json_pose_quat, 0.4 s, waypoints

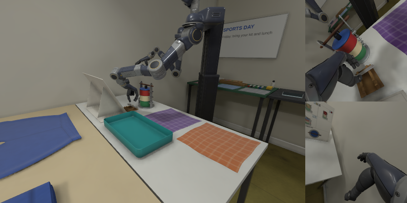R 453 -299 263, 17 0 -99, 99 0 17, 96, tips 15 -20 118, 21 113 119, 4 114 121, -13 115 117, -28 112 97. L 477 139 72, 2 -2 -100, 75 66 0, 28, tips 15 -25 124, 24 -68 125, 6 -68 125, -10 -40 66, -22 -39 60. Base. Camera 279 1152 399, 4 -95 -32, -100 -4 0
{"right": {"position": [0.453, -0.299, 0.263], "rotation": [0.060, 0.704, 0.705, 0.059], "gripper": 0.096, "thumb": [0.015, -0.020, 0.118], "index": [0.021, 0.113, 0.119], "middle": [0.004, 0.114, 0.121], "ring": [-0.013, 0.115, 0.117], "little": [-0.028, 0.112, 0.097]}, "left": {"position": [0.477, 0.139, 0.072], "rotation": [0.014, 0.410, 0.912, -0.006], "gripper": 0.028, "thumb": [0.015, -0.025, 0.124], "index": [0.024, -0.068, 0.125], "middle": [0.006, -0.068, 0.125], "ring": [-0.010, -0.040, 0.066], "little": [-0.022, -0.039, 0.060]}, "base": [0.000, 0.000, 0.000]}

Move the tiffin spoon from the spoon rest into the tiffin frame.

{"left": {"position": [0.477, 0.137, 0.027], "rotation": [0.016, 0.401, 0.916, -0.005], "middle": [0.007, -0.069, 0.125], "little": [-0.021, -0.039, 0.060]}}
